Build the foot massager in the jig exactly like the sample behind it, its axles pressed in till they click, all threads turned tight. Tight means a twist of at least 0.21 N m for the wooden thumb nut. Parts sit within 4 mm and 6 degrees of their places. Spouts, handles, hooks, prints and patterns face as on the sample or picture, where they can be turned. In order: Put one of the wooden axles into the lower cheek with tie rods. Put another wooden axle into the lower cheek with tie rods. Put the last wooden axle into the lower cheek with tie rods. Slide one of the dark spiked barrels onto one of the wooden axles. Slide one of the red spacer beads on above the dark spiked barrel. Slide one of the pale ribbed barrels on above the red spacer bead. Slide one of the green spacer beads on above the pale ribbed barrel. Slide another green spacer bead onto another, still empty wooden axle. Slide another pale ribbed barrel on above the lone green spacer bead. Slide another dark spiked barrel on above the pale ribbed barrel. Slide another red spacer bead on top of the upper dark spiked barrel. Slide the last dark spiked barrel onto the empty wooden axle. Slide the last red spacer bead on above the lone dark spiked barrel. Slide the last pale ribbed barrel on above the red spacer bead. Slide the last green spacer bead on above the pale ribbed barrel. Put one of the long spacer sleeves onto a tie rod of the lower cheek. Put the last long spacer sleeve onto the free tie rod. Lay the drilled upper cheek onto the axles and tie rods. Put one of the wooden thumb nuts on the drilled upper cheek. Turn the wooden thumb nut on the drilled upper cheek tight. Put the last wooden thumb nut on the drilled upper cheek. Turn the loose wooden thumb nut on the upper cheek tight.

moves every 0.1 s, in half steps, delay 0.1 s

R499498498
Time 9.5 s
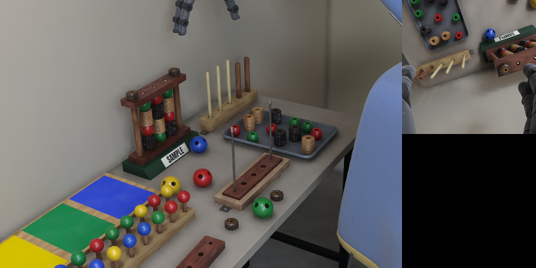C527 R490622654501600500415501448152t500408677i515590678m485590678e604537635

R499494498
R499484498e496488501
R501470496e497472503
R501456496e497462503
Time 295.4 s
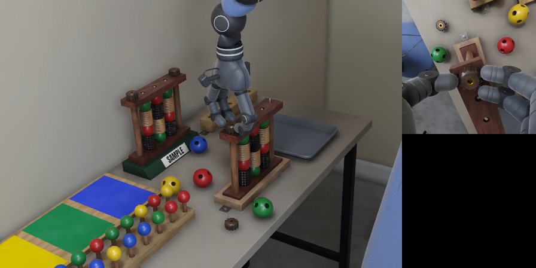C527 R501662565500600500448500585027t500474658i515523660m485523660e590515600

Rt500503500i500501500m500495500
Rt500499500i500499500m500499500
Rt500506497i500493497m500495497
Rt500512494i500488495m500490495
Rt500513494i500489495m500490495
Rt500513494i500487495m500488495
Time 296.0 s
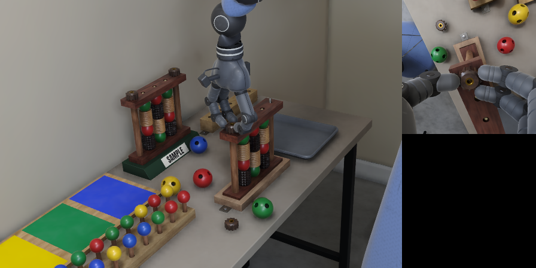C527 R501661565500600500448500585021t500477658i515521660m485519660e590515600

R501498496500508500500e498500499
R499498496500542500500i500487494m500488494e498508509
R499498496500578500500t500514492i500486493m500487493
R499498496500592500500t500516491i500484492m500485492e499522527
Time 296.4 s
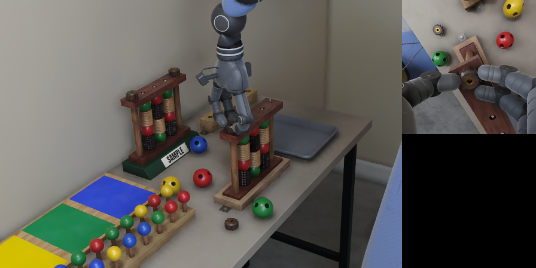C527 R501661565500600500467499594020t500477658i515521661m485519661e590515600

R501498498500596500500t500518490i500483491m500484491
R501498496498594501500e498522525
R501500498498594501500
R499500498500594500500
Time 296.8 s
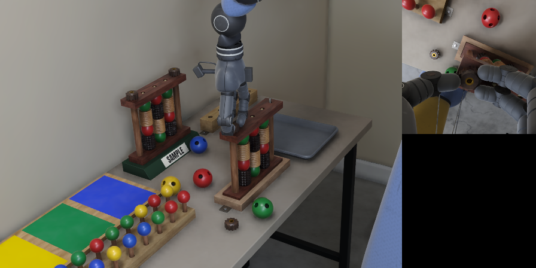C527 R501661565500600500537500593020t500477659i515521661m485519661e590519605

R499500498499594498500e495522522
R501500498498594501500
R501500498500586500500e499520521
R501500498500550500500
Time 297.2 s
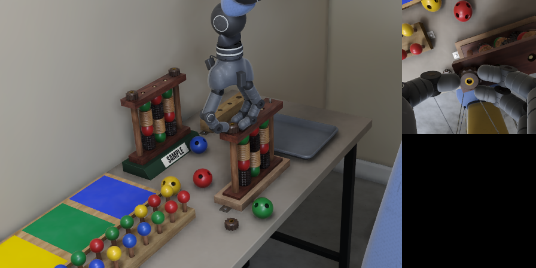C527 R501661564499600500588500547020t500477659i515520661m485519661e590523610

R501500498500518500500
hold
hold
R499500498500538500500
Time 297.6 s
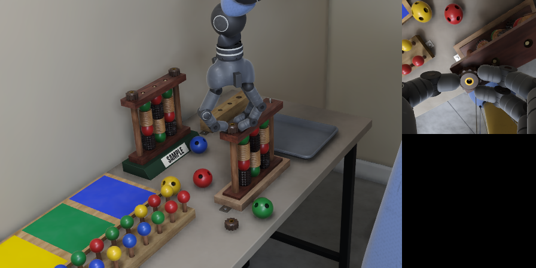C527 R501661564500600500594500533020t500477659i515520661m485519661e589525611

R500500500500576500500e496518518
R500500500500558500500
R501500498500524500500
hold
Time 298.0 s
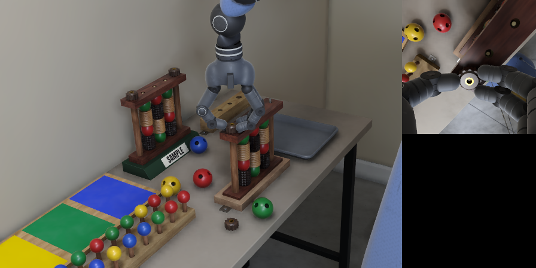C527 R501661565500600501600500496020t500477659i515520661m485519661e589526613

hold
R502500499500538500500
R500500500500576500500e498518517
R500500500500560500500
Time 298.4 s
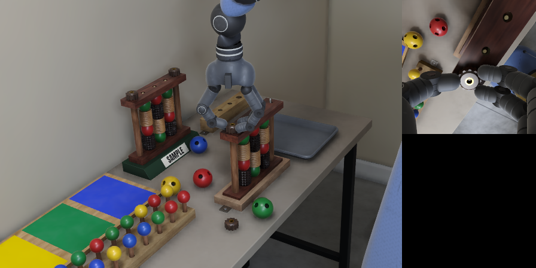C527 R501661564500600501597500476020t500477659i515520661m485519661e589528614

R501500498500522500500
hold
hold
R502500499500540500500
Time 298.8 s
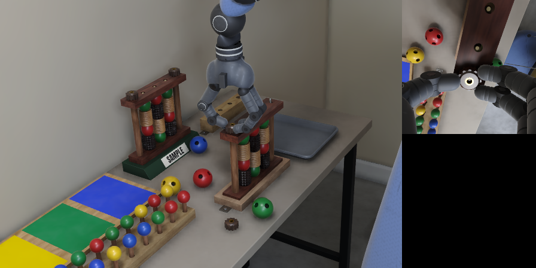C527 R501661564500600501591500458020t500477659i515520661m485519661e588529615

R500500500498576501500e499518519
R500500500498560501500
hold
hold
